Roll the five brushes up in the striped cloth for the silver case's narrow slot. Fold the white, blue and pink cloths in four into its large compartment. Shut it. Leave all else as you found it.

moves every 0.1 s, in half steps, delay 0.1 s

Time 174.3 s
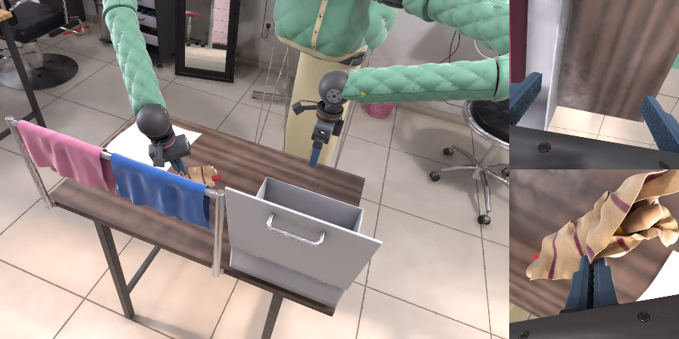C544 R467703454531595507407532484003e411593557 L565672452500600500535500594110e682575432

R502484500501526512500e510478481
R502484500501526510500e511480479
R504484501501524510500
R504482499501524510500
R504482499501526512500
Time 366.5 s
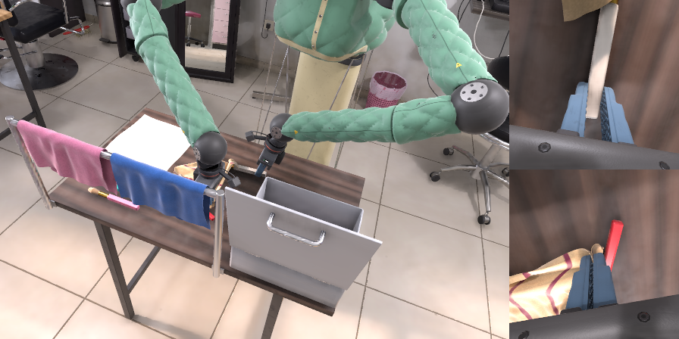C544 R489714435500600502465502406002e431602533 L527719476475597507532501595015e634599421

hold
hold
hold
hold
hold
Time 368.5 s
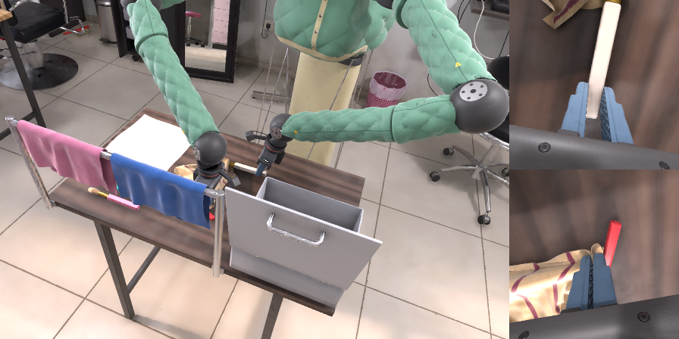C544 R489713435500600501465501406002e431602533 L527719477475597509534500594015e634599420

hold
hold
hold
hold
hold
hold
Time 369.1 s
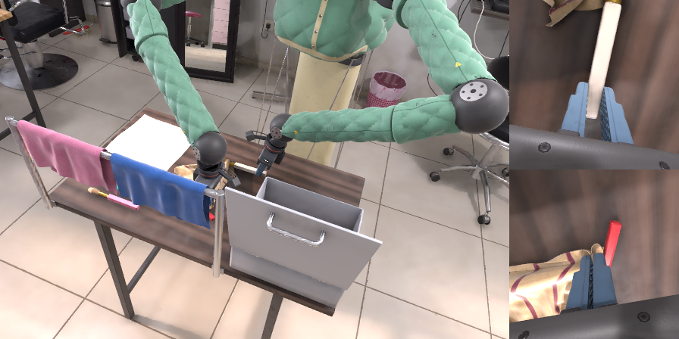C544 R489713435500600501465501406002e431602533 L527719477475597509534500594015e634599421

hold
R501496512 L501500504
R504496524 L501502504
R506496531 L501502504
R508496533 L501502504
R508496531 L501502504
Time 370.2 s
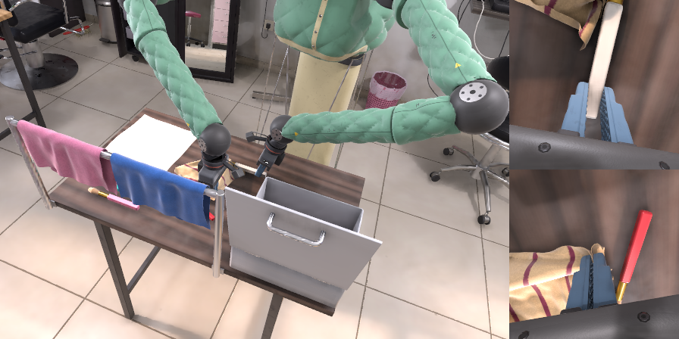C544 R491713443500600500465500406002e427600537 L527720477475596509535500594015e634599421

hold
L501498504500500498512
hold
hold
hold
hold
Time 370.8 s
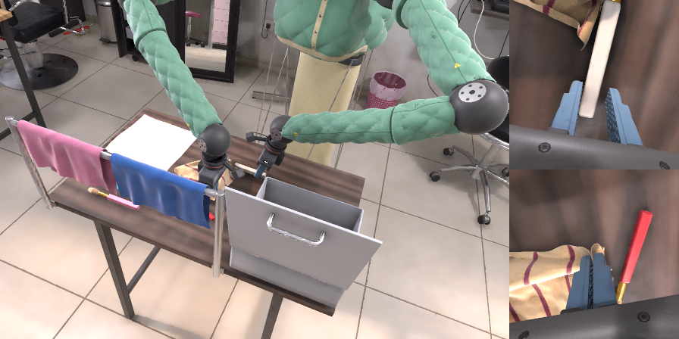C544 R491713443500600500465500406002e427600537 L527720477475596510535500594027e634599421

hold
L478500510497500495500
L457500517495500489500
L448500524495500489500
L454498520496500491500e418500502
L474498513497500495500
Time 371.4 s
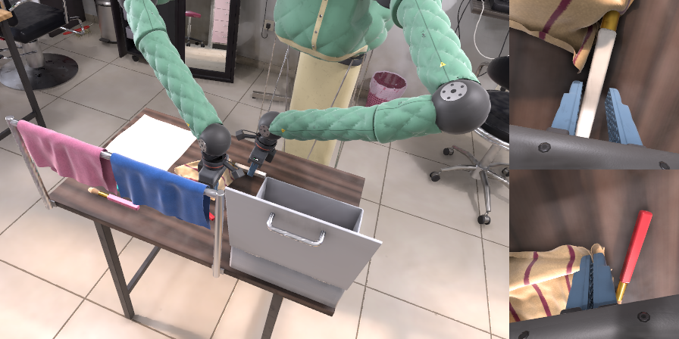C544 R491713443500600500465500406002e427600537 L520720479481598507535500594027e622600420

L491496506
hold
hold
hold
hold
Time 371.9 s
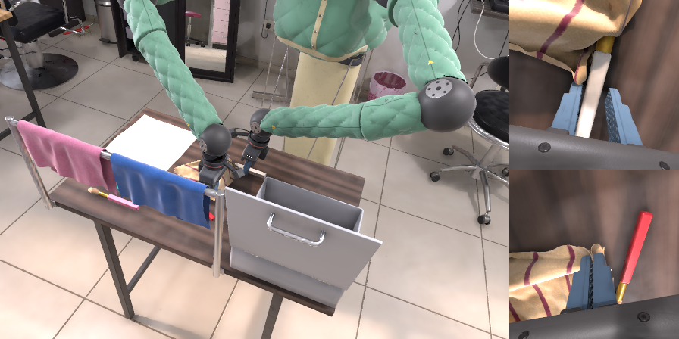C544 R491713443500600500465500406002e428600537 L517720480483598506535500594027e616600420

hold
L499500502
hold
hold
hold
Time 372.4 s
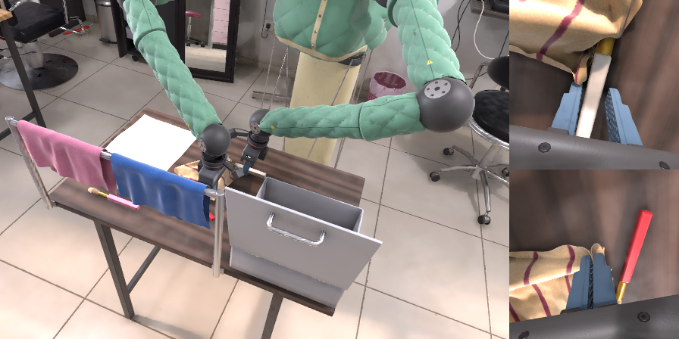C544 R491713443500600500465500406002e427600537 L517721481483598506535500594027e616600420

hold
L496498501500500498493
L490498502
L487496505
L485496508
L485498508
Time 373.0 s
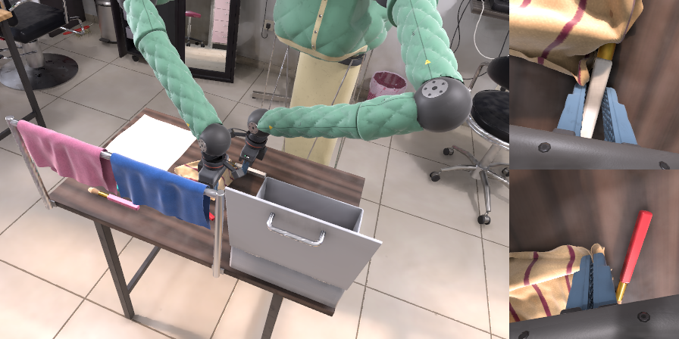C544 R491713443500600500465500406002e427600537 L515721481484599506535500594020e614600421

L484498508
L484498508
L484496510
L486498510
L489498507
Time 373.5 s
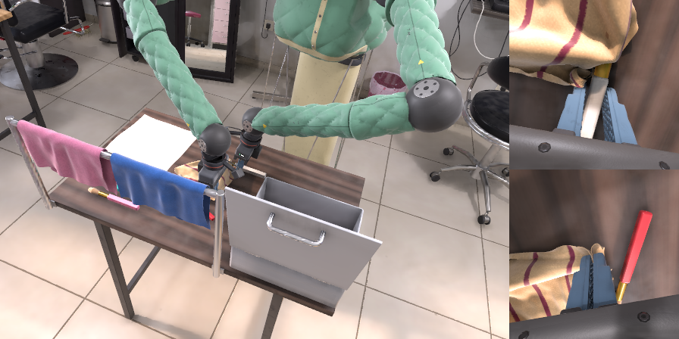C544 R491713443500600500465500406002e428600537 L511721482484599506535500594020e610601421

hold
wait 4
L501498504
hold
hold
hold
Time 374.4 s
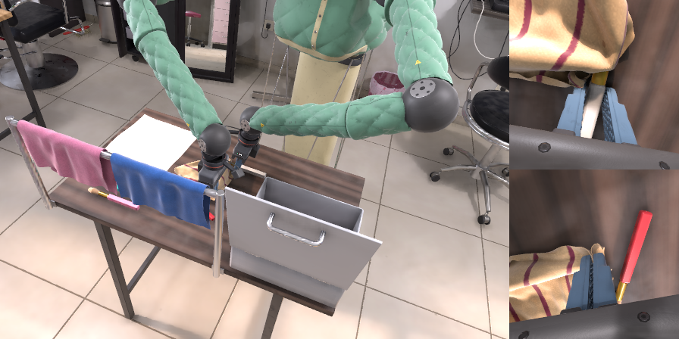C544 R491713443500600500465500406002e428600537 L510721483484599506535500594020e609601421

L500496502500500500480
hold
hold
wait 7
L500494506
L500490508
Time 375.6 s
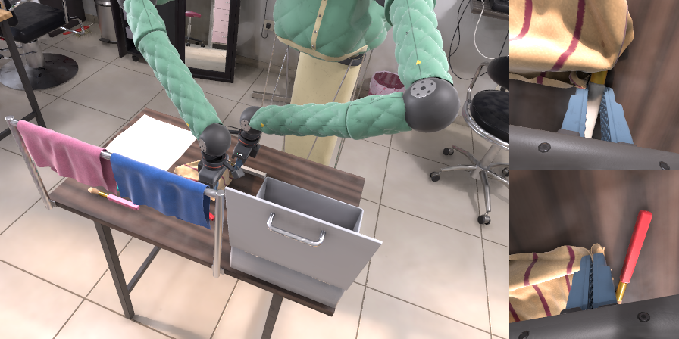C544 R491713443500600500465500406002e428600537 L510721483484599506535500594015e609601421

L499488511
L498490509
L500492506
hold
hold
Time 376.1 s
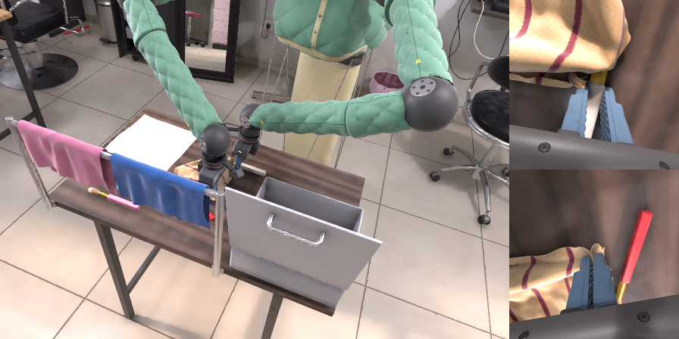C544 R491713443500600500465500406002e428600537 L509719484484599506535500594015e608600421

hold
R497496495
R494496485
R495496481
R496498484
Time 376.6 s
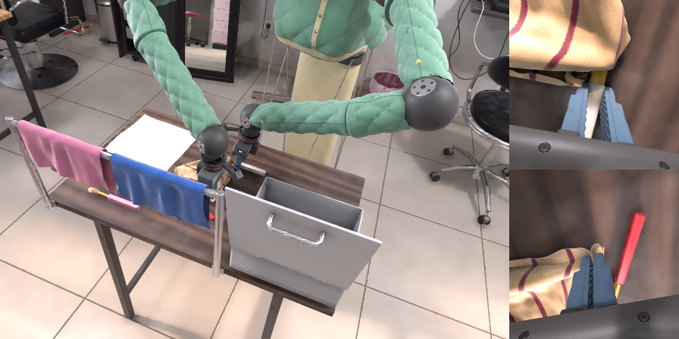C544 R490713441500600501465501406002e428600536 L509719484484599506535500594015e608600421

R496498491
hold
hold
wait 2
R500496500
R499496496
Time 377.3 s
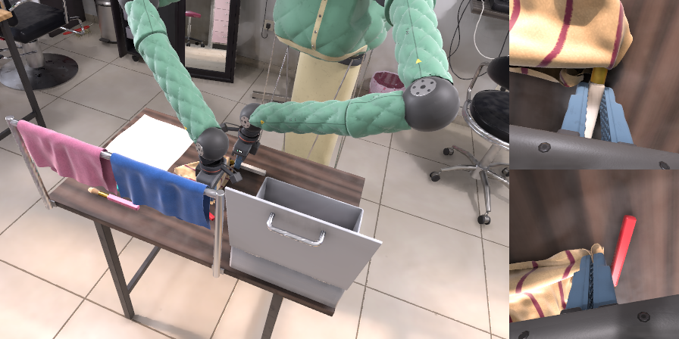C544 R490713439500600500465500406002e429601535 L509719484484599506535500594015e608600421

R499496496
R497496497
hold
hold
R500498502
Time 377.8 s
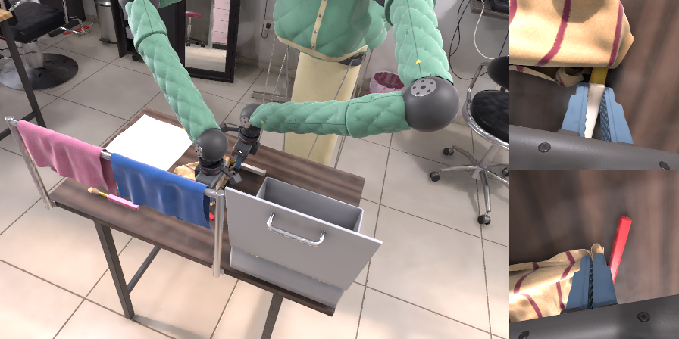C544 R489713438500600501465501406002e430601535 L509719484484599506535500594015e608600421

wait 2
R500496500
R497496497
R497496497
R499496496
R500496498
hold
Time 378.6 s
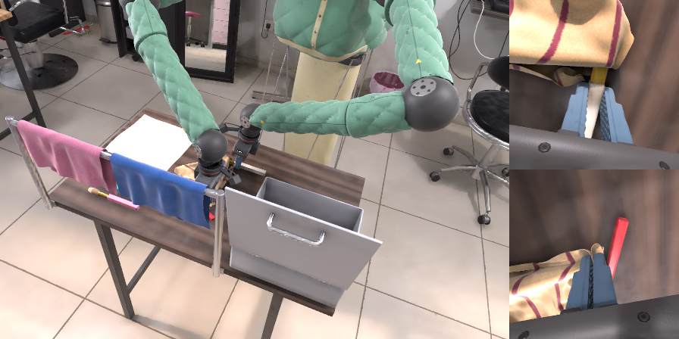C544 R489713437500600501465501406002e430602534 L509719484484599506535500594015e608600421

hold
hold
hold
R500496500
R499496496
R499496496
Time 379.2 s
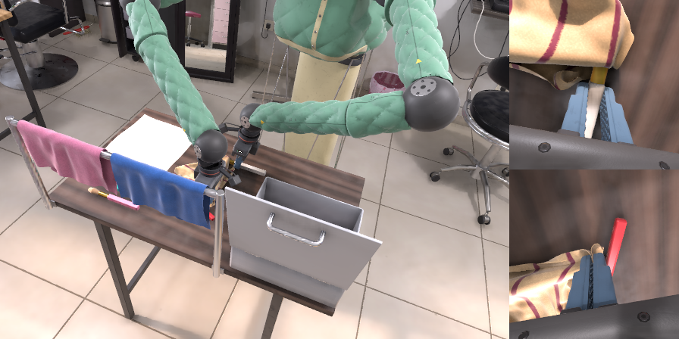C544 R489713436500600501465501406002e430602534 L509719484484599506535500594015e608600421

R499496496
hold
hold
R498496500
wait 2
R500496498
R499496496
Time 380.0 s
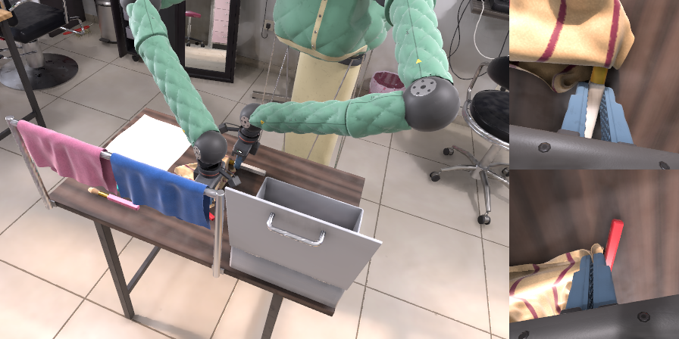C544 R489713436500600501465501406002e431602534 L509719484484599506535500594015e608600421

R497496495
R497496495
hold
hold
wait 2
R497496497
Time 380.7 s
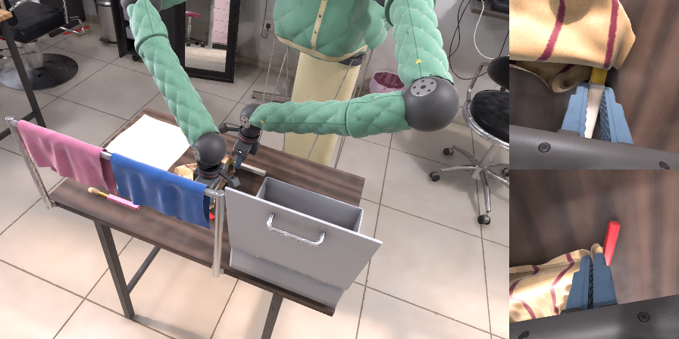C544 R488713435500600501465501406002e431602533 L509719483484599505535501594015e608600421

R497496495
R497496495
R499494494
hold
hold
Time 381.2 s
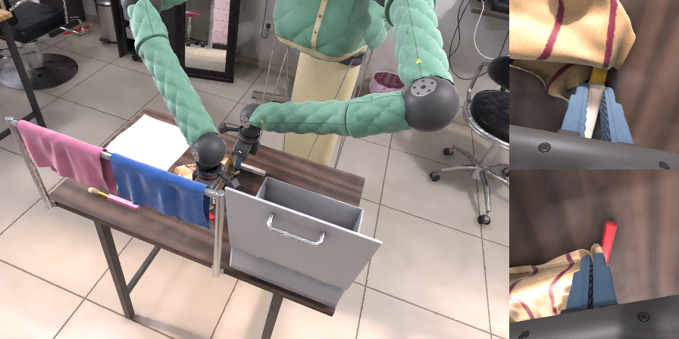C544 R488713434500600501465501406002e432602533 L509719483484599505535501594015e609600421

R498496499
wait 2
R497496495
R496496493
R498494492
R498494492
hold
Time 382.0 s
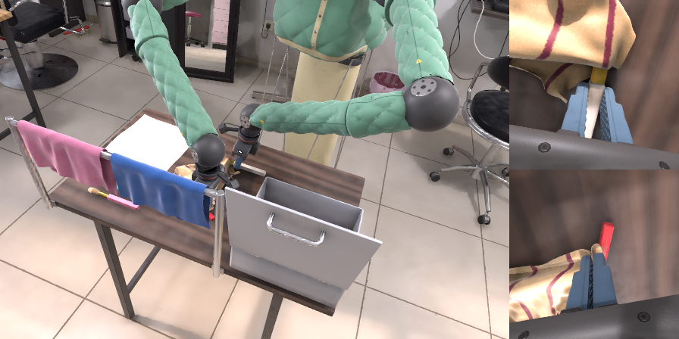C544 R488713433500600502465501406002e432603532 L509719483484599505534501594015e609600421

hold
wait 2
R497496495
R496496493e512506491
R496494491
R498494490
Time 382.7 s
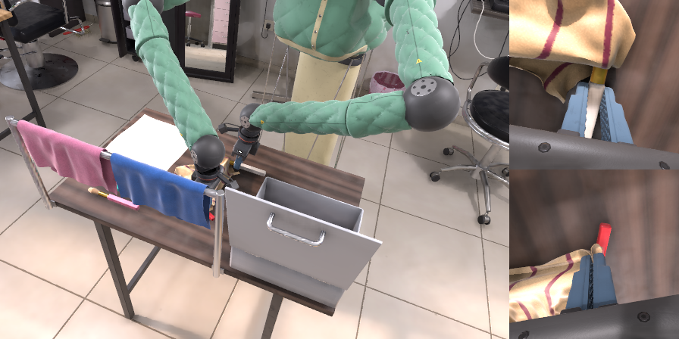C544 R487714432500600502465502406002e433603532 L509719483483599505534501594015e609600421

hold
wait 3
R496494493
R495494489
R497494488
R497494488
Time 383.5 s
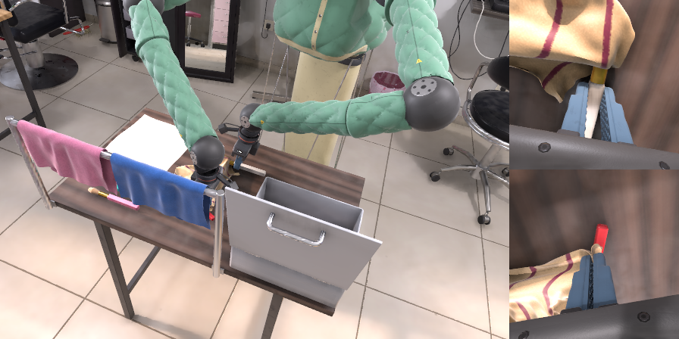C544 R487714431500600502465502406002e434603531 L509719483483599504534502594015e609600421

hold
hold
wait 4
R496492491
R495492489
R495494489
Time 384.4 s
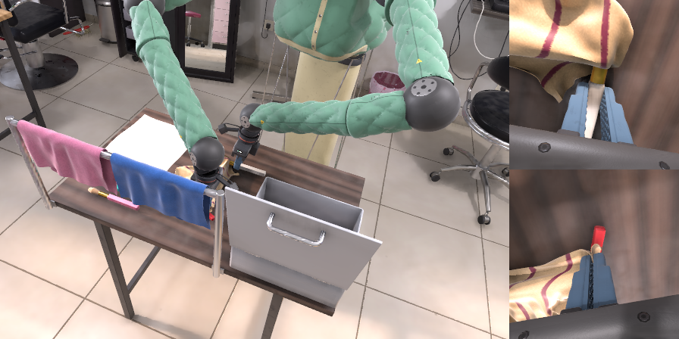C544 R487714430500600502465502406002e434603531 L509719482483598504533502594015e609600421

R495494489
hold
hold
R494494491
hold
hold
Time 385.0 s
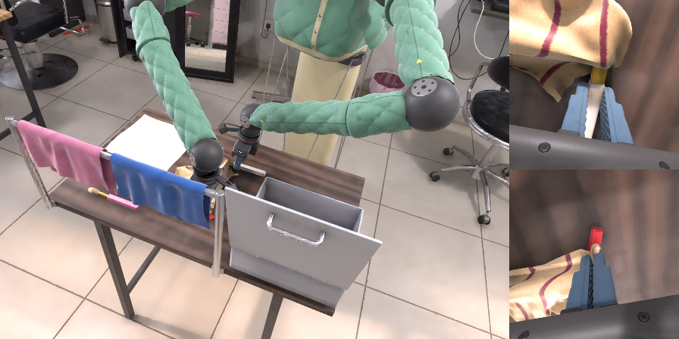C544 R487714429500600503465503406002e435603530 L509719482483598504533502594015e609600421

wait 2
R496492491
R495492487
R494492485
R492494485
hold
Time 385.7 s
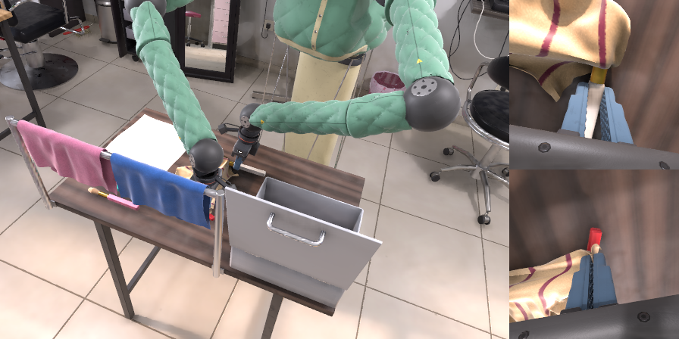C544 R487714429500600503465503406002e435603530 L509719482483598503533503594015e609600421

hold
R496492491
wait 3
L505500521506502499500
R496492493 L506500523506496499500
R497492495 L508498525506490499500
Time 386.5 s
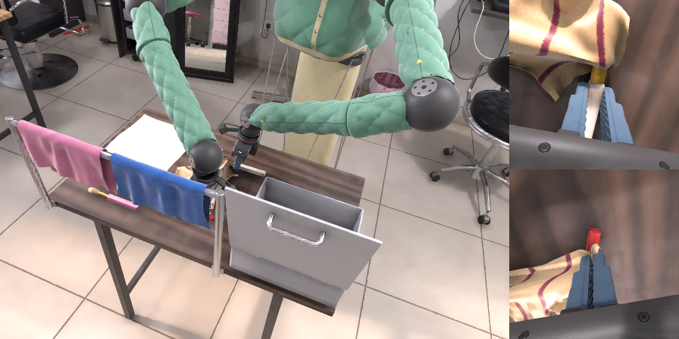C544 R487714428500600503465503407002e435604530 L509719482483598503532503595015e609600421

R497492497 L506498525506486499500e496508501
R498492499 L506498525505484497500e494510501
R496492499 L506498523505480497500e499516502
R498492499 L506498523506478499500
R498492499 L504496522504478499500
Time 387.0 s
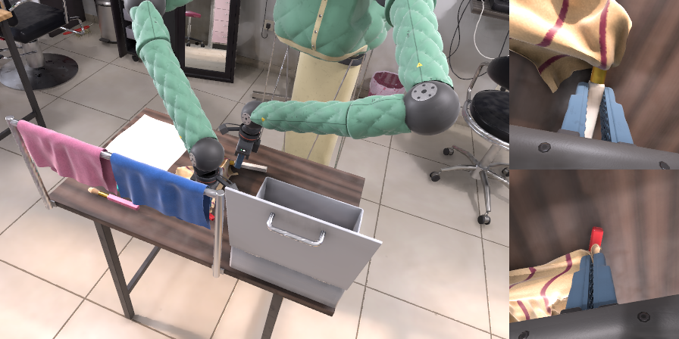C544 R487713430500600502465502406002e434603530 L509718484482598500515502599015e610603421

R500492500 L504496522504478499500
L504496522504476499500
R498492499 L503498520504476499500
L501496520504474499500
R497490497 L503496520504474499500e495514503
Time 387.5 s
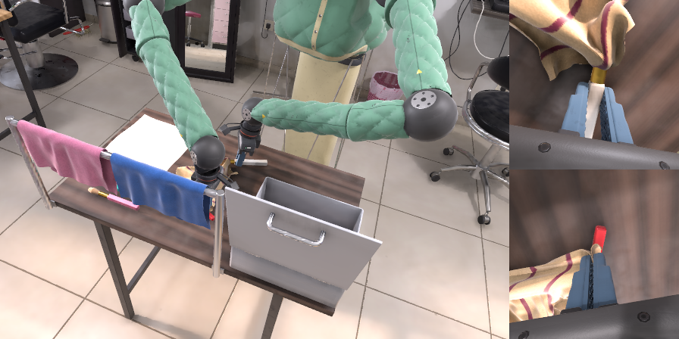C544 R488713430500600502465502406002e434603531 L509718485482598497493502600015e612609422

R497488497 L503496518502476500500e493514504
R497488497 L500496516502476500500
R498488499 L501496518504476499500
R500488498 L500496516504478499500
R499488496 L500496516502480500500
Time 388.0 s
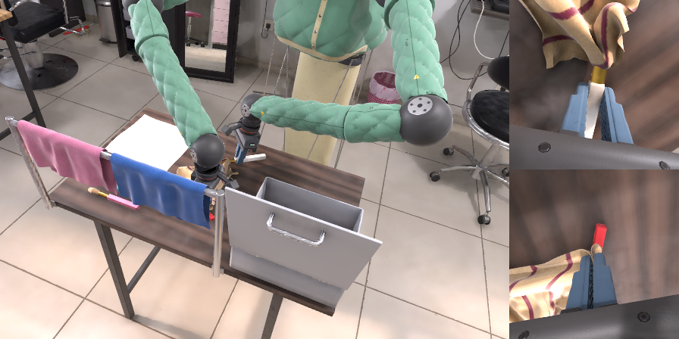C544 R488712431500600502465502406002e433602531 L509717487483598493469501595015e611613423

R499488496 L500498515502482500500
L502498514502486500500
R498490499 L502498514502490500500
L501496512502494500500
R497492497 L501498512502496500500
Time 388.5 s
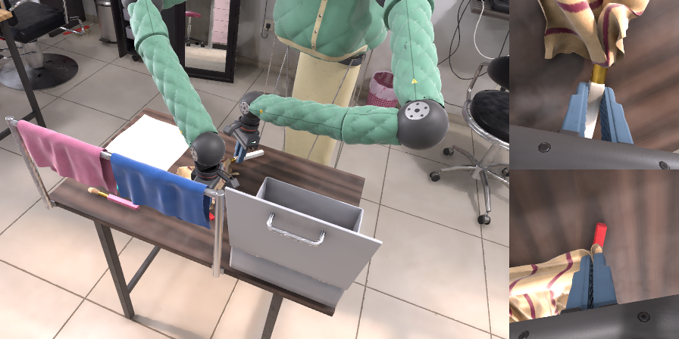C544 R488710431500600502465502406002e433601532 L509717488485598491452501588015e611616424

hold
hold
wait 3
R499494494
R496494493
R496494491
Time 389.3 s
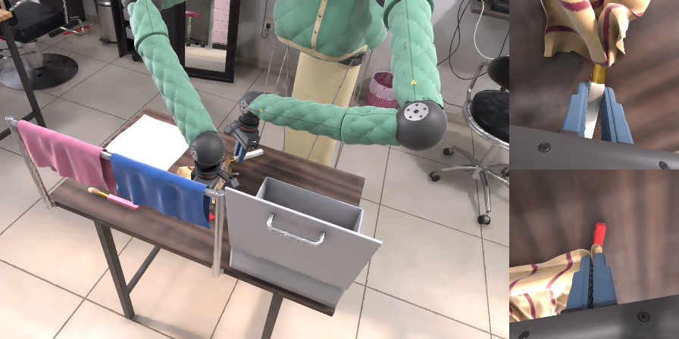C544 R488710431500600502465502406002e433601531 L509717489485598490450501587015e611617425

R496494491
hold
hold
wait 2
R496492493e510504491
R495492489e512504491
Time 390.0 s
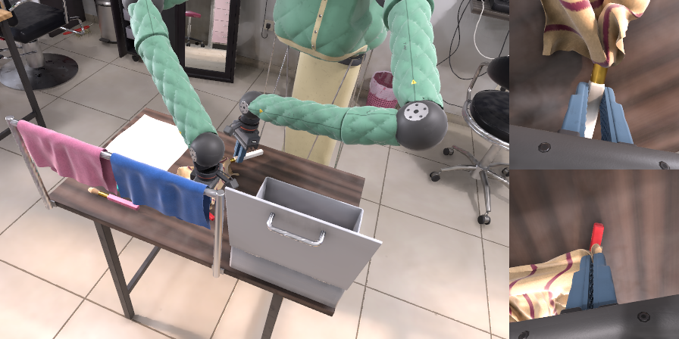C544 R487710430500600502465502406002e433601531 L509717488485598490450501587015e611617425

R495492489
R495492489
hold
hold
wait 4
R493494489
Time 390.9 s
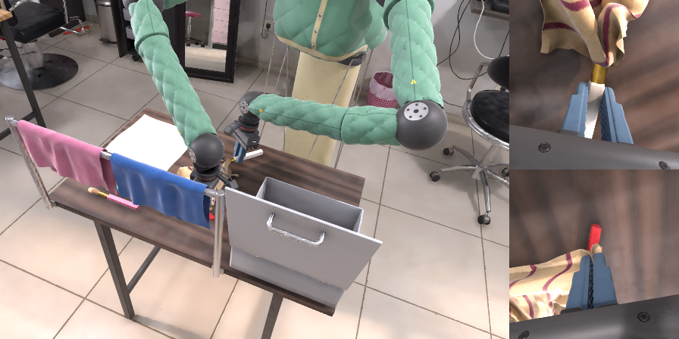C544 R487710429500600503465502406002e434601530 L509717488485598489450502586015e611617425

R493492487
R495492487
R495492487
hold
hold
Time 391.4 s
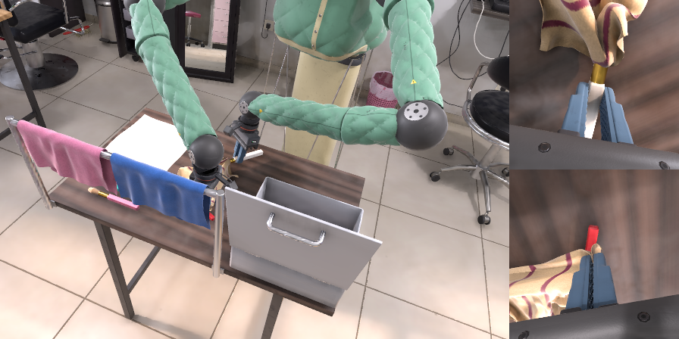C544 R487710428500600503465503407002e435601530 L509717488484598489449502586015e611617425

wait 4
R493490487
R492490485
R492492485
R492492485
R492490485
